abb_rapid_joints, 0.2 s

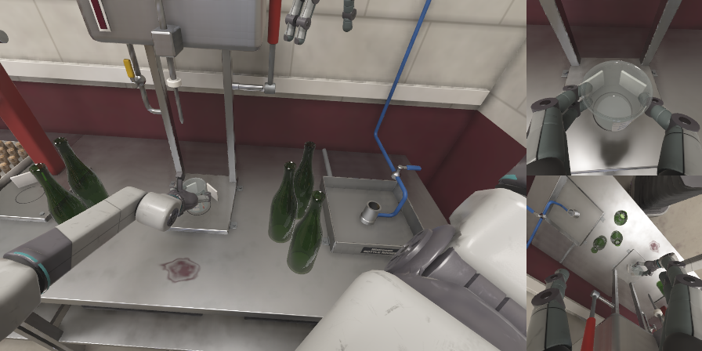R joints 14 139 -1 85 -41 103 85, 381 -468 1405, 0 0 -100, 0 100 0, 126, tips 0 -75 146, 12 74 147, -12 74 147. L joints 79 -14 -111 37 -97 13 -76, 650 -295 897, 54 -63 -57, -76 -65 0, 65, tips 0 44 146, 12 -38 147, -12 -39 147. Torso joints 308. Camera 95 -62 1494, 53 -52 -67, -67 -74 4
T_ROB_R: MoveAbsJ [14.0,139.4,-1.4,84.8,-41.5,103.2,85.4], vmax, fine, tool0;
T_ROB_R: g_MoveTo 126.1;
T_ROB_R: Set_thumb [0.0,-74.9,145.6];
T_ROB_R: Set_index [11.5,73.6,146.7];
T_ROB_R: Set_middle [-11.5,73.6,146.7];
T_ROB_L: MoveAbsJ [78.9,-14.3,-111.1,36.6,-97.2,12.7,-76.0], vmax, fine, tool0;
T_ROB_L: g_MoveTo 65.2;
T_ROB_L: Set_thumb [0.0,43.6,145.6];
T_ROB_L: Set_index [11.5,-38.3,146.7];
T_ROB_L: Set_middle [-11.5,-39.0,146.7];
Set_torso [308.4];

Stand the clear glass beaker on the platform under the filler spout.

T_ROB_R: MoveAbsJ [14.1,139.4,-1.4,84.8,-41.5,103.2,85.5], vmax, fine, tool0;
T_ROB_L: MoveAbsJ [75.4,-15.4,-108.2,32.3,-92.2,12.1,-85.9], vmax, fine, tool0;
T_ROB_L: g_MoveTo 50.4;
T_ROB_L: Set_thumb [0.0,20.1,141.7];
T_ROB_L: Set_index [11.5,-19.7,143.7];
T_ROB_L: Set_middle [-11.5,-20.4,143.7];
